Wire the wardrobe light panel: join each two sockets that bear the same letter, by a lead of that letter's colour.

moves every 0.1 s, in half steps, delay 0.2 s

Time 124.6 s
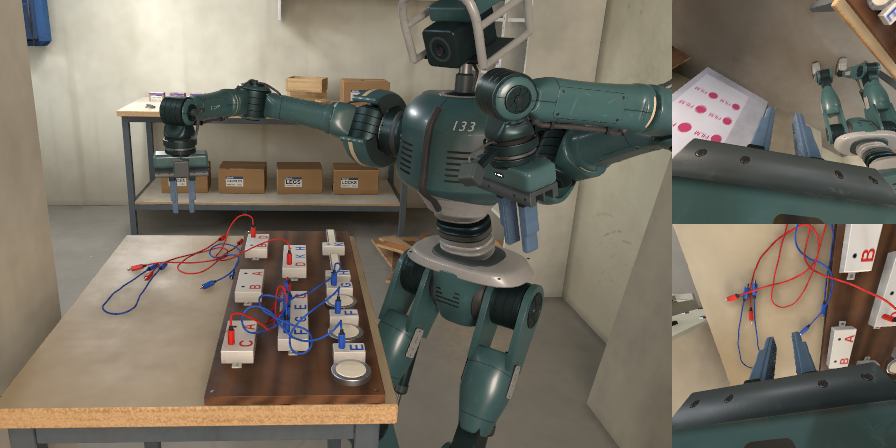C518 R416603576500600501597500523023e448551643 L568576457524596511457501590026e625532473

R496500500
hold
hold
R515512490495506498503
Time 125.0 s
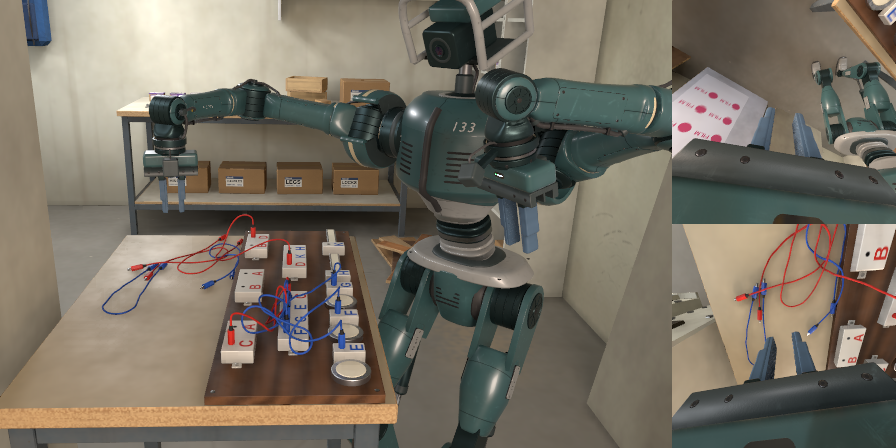C518 R413602576500600500597500523023e448551642 L568576457524596511457501590026e625532473

R530522480487516497500
R539512474479526497500
R542498472471534496500
R546496471468538498500
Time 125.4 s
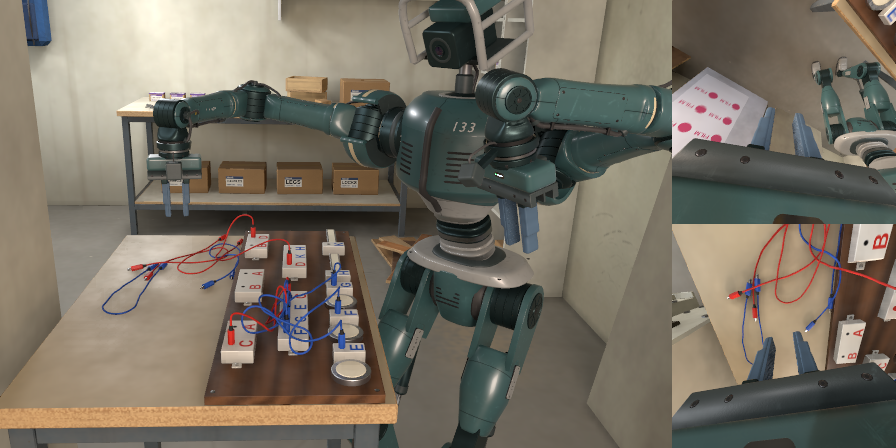C518 R417605573501600493599500515026e449553646 L568576457524596511457501590026e625532473

R544502472467538501500
R541514475469538504500
R536526478470538506500
R524538486468538507500
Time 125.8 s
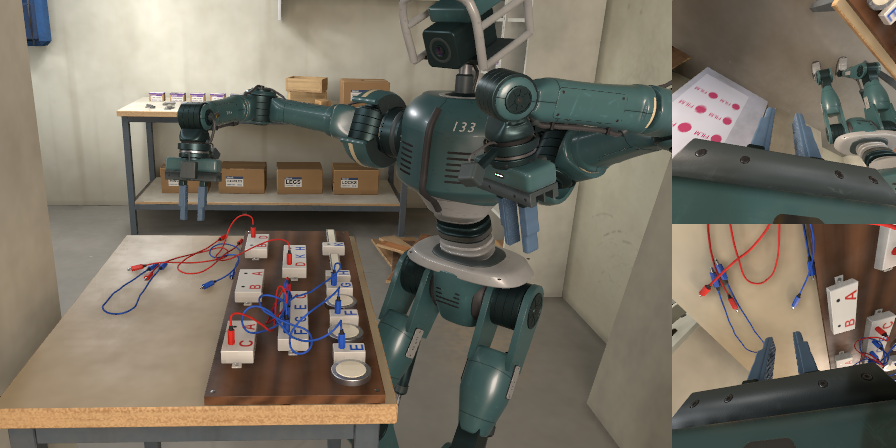C518 R428606566493594467598501483026e453558656 L568576457524596511457500590026e625532473

R514546493467538510500
R508550498470538512500
R504552500473536513500
R502552499478528513500
